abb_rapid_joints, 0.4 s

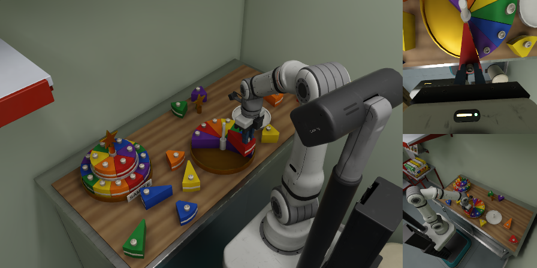R joints 27 -3 133 0 50 -27, 348 -150 1048, 0 0 -100, 0 -100 0, 18. Torso joints 511. Base. Camera -180 646 1941, 51 -53 -68, -72 -69 0
MoveAbsJ [27.3,-2.7,133.2,-0.4,49.6,-27.3], vmax, fine, tool0;
g_MoveTo 18.0;
Set_torso [510.6];
Set_base [0.0,0.0,0.0];

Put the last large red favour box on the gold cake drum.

MoveAbsJ [27.4,-2.2,134.0,0.2,48.1,-27.7], vmax, fine, tool0;
g_MoveTo 14.7;
